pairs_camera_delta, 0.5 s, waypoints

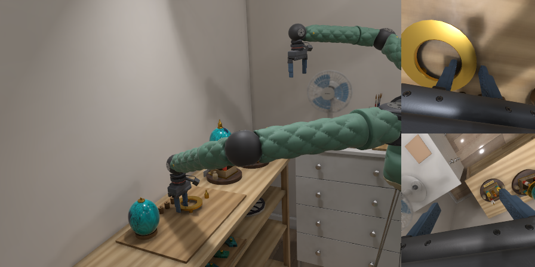R 512 -318 1906, 10 95 30, -74 27 -62, 110. L -83 330 1622, 10 95 30, -56 30 -77, 42. Base. Camera 1644, -9 -95 -30

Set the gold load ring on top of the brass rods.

R: position x=+0 y=+0 z=+0 | L: position x=+0 y=+0 z=-1 rotation rx=-0.4 ry=+0.0 rz=+0.2 grip=-40 | base forward=+0 left=+0 turn_left=+0.0
